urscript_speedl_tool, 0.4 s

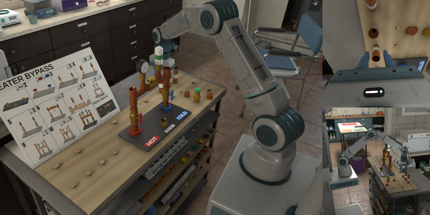R 13 621 1100, 0 100 1, 80 1 -60, 42. Base. Camera 696, 1 58 82, 100 -2 0

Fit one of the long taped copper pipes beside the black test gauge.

speedl(in_tool([0.000, 0.000, 0.001, 0.00, 0.00, 0.00]), a=5)
rq_move(255)
set_base([0.000, 0.000, 0.000])
